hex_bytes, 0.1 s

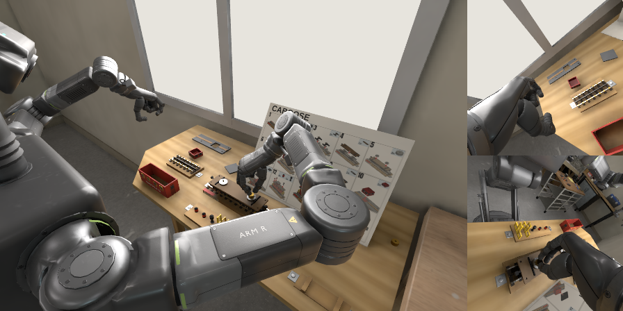R 38 497 542, 0 100 0, -100 0 0, 3, tips 15 38 124, 24 56 125, 6 56 125, -10 40 66, -22 39 60. L -320 389 825, 0 100 0, -65 0 -76, 23, tips 17 -20 106, 17 -74 107, 6 -44 74, -10 -40 66, -21 -39 59. Base. Camera 586, -2 56 82, 100 3 0

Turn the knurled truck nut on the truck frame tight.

7FD7FF81A800800800F6D800800800800800800800800800800800800800800800800800800800800800C10800800800800800800800800800800800800800800800800800800
